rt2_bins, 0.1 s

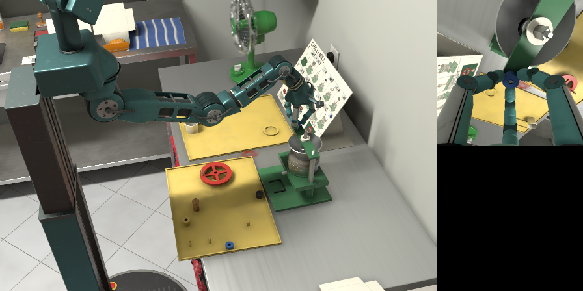R 707 107 237, 1 0 -100, -100 2 -1, 24, tips 0 -19 154, 19 11 153, -18 10 154. Base. Camera 188 -1267 1356, 13 75 -64, 98 -20 -4

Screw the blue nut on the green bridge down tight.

0 128 128 128 128 128 128 244 128 136 123 118 122 120 138 122 120 128 128 128
